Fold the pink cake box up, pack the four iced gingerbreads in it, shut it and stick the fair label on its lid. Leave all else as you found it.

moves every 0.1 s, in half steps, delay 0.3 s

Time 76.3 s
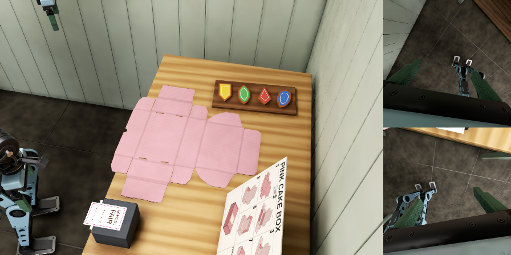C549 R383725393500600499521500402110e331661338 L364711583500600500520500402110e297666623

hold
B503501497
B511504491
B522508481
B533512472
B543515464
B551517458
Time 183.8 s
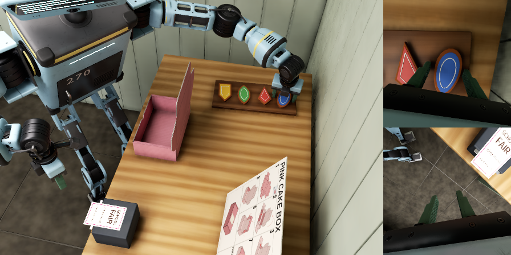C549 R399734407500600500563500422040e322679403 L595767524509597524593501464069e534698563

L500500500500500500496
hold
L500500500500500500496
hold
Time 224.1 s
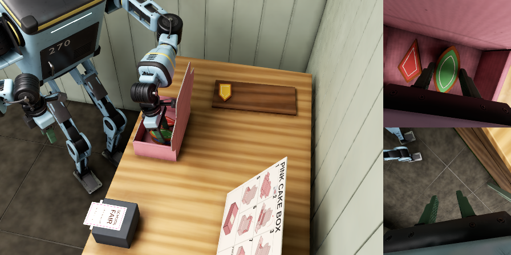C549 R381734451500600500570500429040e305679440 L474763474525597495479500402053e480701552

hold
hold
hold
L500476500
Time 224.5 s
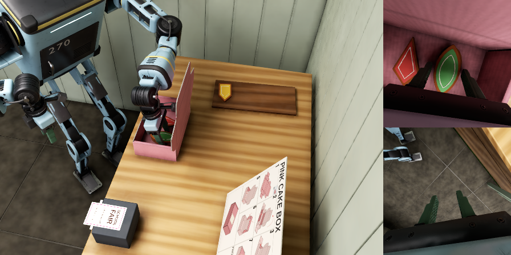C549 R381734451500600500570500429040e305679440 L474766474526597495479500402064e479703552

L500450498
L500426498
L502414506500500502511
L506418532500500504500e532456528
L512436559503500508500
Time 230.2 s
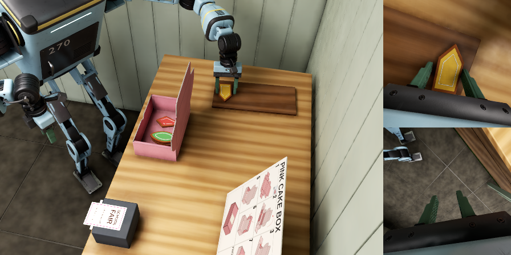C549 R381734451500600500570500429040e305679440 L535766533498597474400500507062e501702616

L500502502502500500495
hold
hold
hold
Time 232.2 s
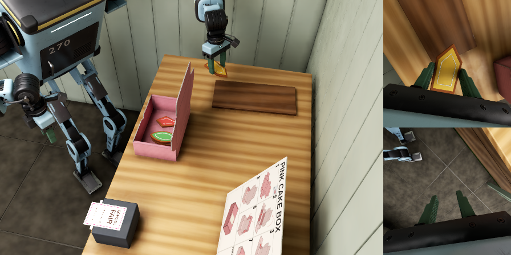C549 R381734451500600500570500429040e305679440 L525743544508599488431496428053e501693626

L436498507507454510500
L410498509507468512500
L398498510505484514500
L394500506505494514500
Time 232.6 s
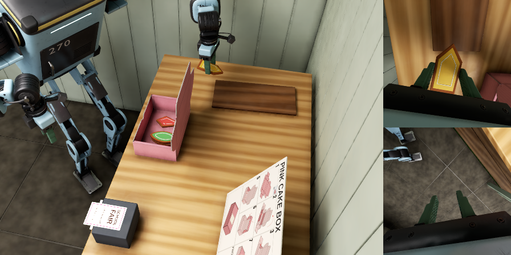C549 R381734451500600500570500429040e305679440 L517743545506600496468499405053e501692624

L401500487
L411500463e506504451
L439500432498500496500e508498425
L463502406497500488500
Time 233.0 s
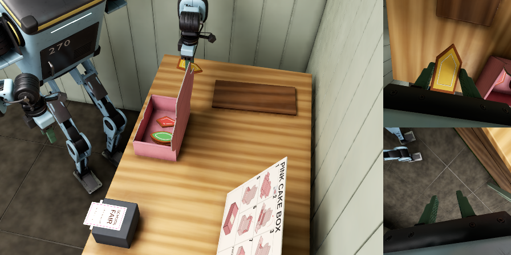C549 R381734451500600500570500429040e305679440 L495743546498600501479500402053e501693624

L476502397497500484500
L480500395495500480500
L482500399495500480500
L482500399495502482500
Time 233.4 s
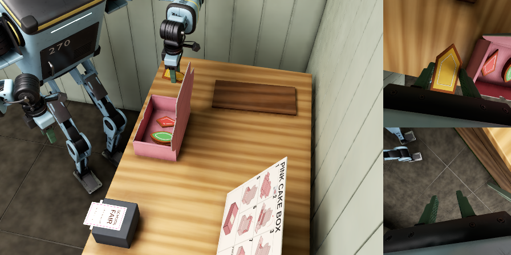C549 R381734451500600500570500429040e305679440 L483743530503600500479501402053e503693608

L483500407495502484500
L486500417495500486500e472490422
L489498435497500488500
L492498450497500490500
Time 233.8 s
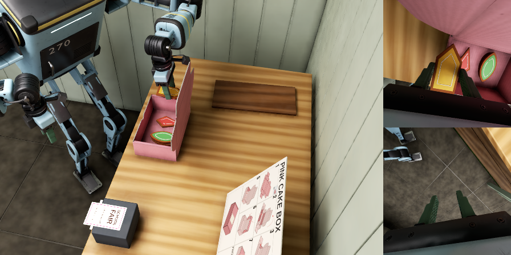C549 R381734451500600500570500429040e305679440 L479743508517599497479501402053e499694585

L496500474
L499500492
hold
hold
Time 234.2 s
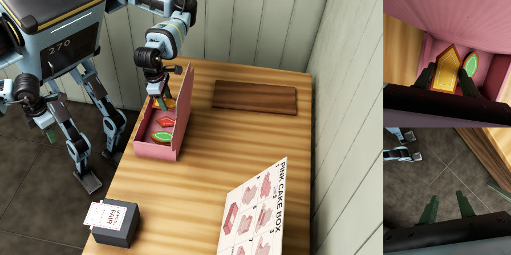C549 R381734451500600500570500429040e305679440 L476743495525597495479500402053e494692570

L504522500
L508546499
L508566501
L504574502
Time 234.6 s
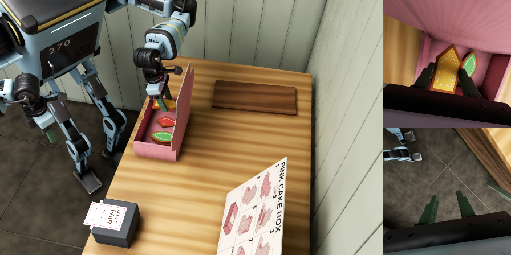C549 R381734451500600500570500429040e305679440 L476743494525597495479500402053e493692569

L500570502e496528502
L498558500500502498500
L500542500
L498530500500500500511
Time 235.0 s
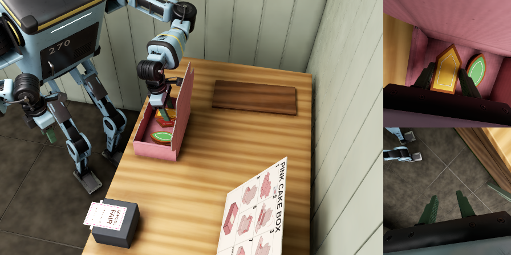C549 R382734451500600500570500429040e305679440 L478758495525597495479500402053e493699570

L500514500
hold
hold
hold
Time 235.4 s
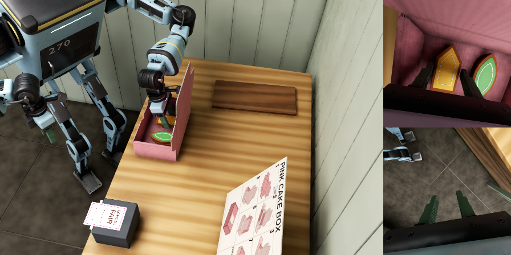C549 R381734451500600500570500429040e305679440 L478766495525597495479500402064e492704570

hold
L500476500
L500450500
L500426500
L500416506500500502495
L506418528500500506500e520456527
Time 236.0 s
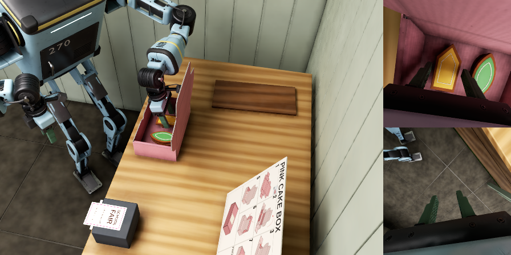C549 R382734451500600500570500429040e305679440 L478763495525597495479500402064e492703570

L512436555503500510500
L516464581503500514495
L517488595503500518500
L520500603505500518495
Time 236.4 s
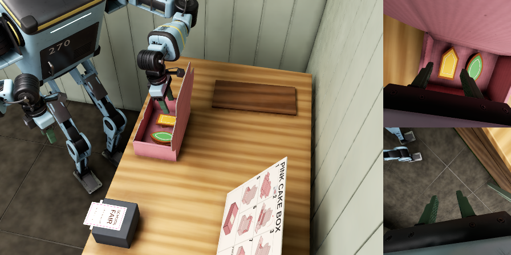C549 R381734451500600500570500429040e305679440 L478745499523597495479500402059e495695573

L520502603505500518500
L518502603505498518495e512498603
L517502599505498518500e506494602
L517500589505500518495e499496590
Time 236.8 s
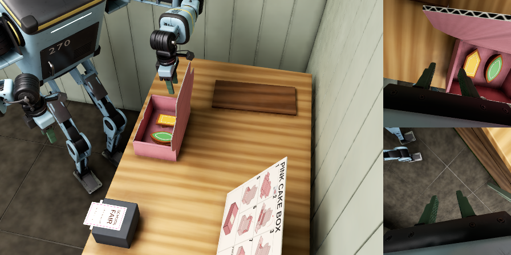C549 R382734451500600500570500429040e305679440 L482742520511599497478500402049e501694592

L514500577505500514500e496494579
L513500561503500510495
L507500546503500508500
L504498522502500506496
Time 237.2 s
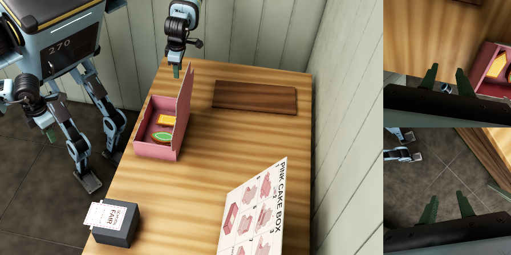C549 R381734451500600500570500429040e305679440 L486742540498600500479500402039e502693614

hold
L502502500500500500500
hold
L500500500
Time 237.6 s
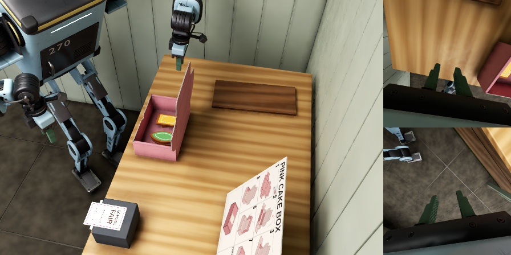C549 R381734451500600500570500429040e305679440 L488742548493600502479500402030e501692624

B500498503
B501493507
B502488513
B503483518
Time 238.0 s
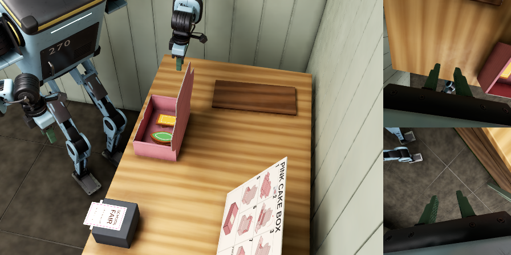C549 R381734451500600500570500429040e305679440 L488743548493600501479500402030e501693625

B503479523
B504475527
B504472531
B505469534
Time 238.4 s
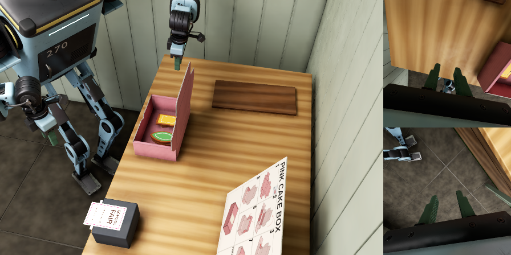C549 R384734447500600500573500432040e308679434 L485742549493600501483500401030e496693626

B506467537
B506465539
B506464540
B506463540
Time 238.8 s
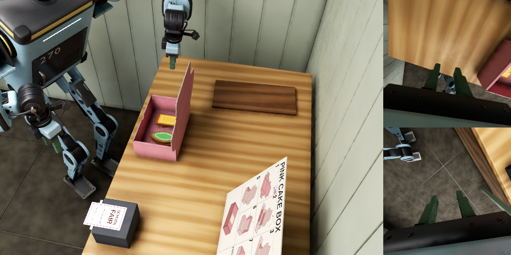C549 R388734439500600500579500439040e314679419 L480742550493600500493500400030e484693628

B506463540
B506465539
B506467537
B505468535
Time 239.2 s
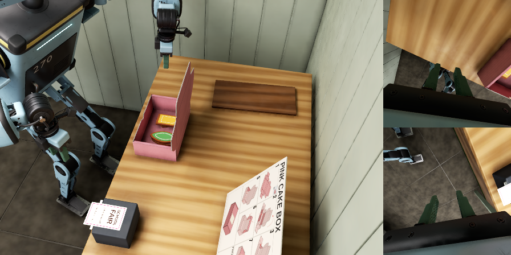C549 R396734430500600500586500449040e324679401 L473742551493600499505500400030e468693629

B504471532
B504474528
B504478524
B503483519
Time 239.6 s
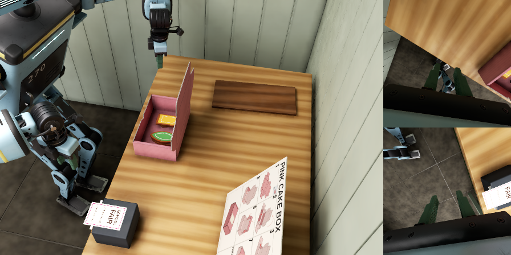C549 R404734422500600500591500459040e335679385 L467743551493600499516500401030e452693628

B502488514
B501492509
hold
hold
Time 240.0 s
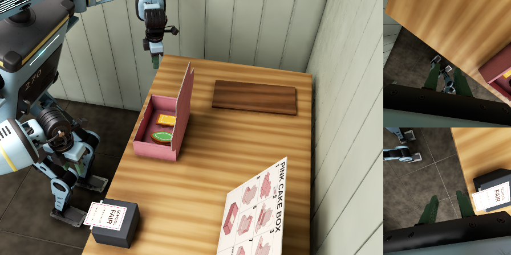C549 R409734417500600500594500466040e344679375 L463742551493600498523500403030e442693626

hold
hold
hold
hold
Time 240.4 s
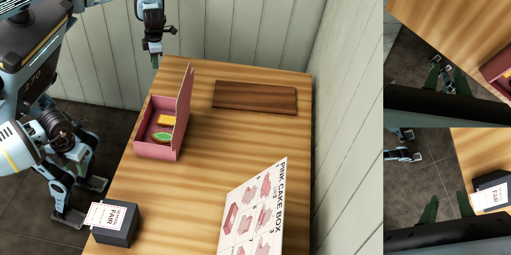C549 R409734417500600500594500467040e346679373 L462742551493600498524500403030e440693626

R520494503502498500500 L512492495498516498510
R542486505 L525482490496532496500
R561482508504498500500 L539474485496548496500
R575478508506496500500 L547468482494560494500
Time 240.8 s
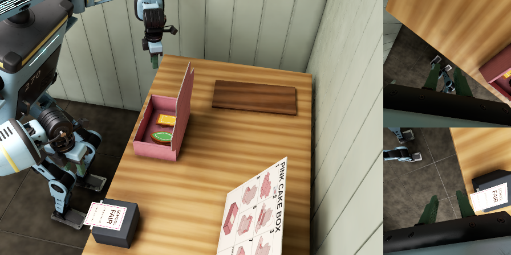C549 R409734417500600500594500467040e346679374 L462742551493600498524500403030e440693626

R585474508506496498500 L551464480492566495500
R589474509506496498500e570484527 L551464480494568494500
R591472511506494498500e570484531 L551464480493570492500
R593472509506494498500e571486535 L553462480491570493500e518484471
